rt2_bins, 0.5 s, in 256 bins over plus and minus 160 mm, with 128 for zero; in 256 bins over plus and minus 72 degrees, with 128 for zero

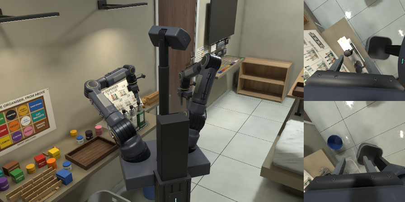R 401 -280 198, -1 0 -100, -94 -34 1, 55. L 513 33 246, 1 -22 -98, -100 -3 -1, 66. Base. Camera -1138 338 982, 88 -22 -41, -25 -97 -2

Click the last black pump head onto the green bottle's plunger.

0 128 128 128 128 128 128 128 52 145 141 147 129 128 101 128 128 128
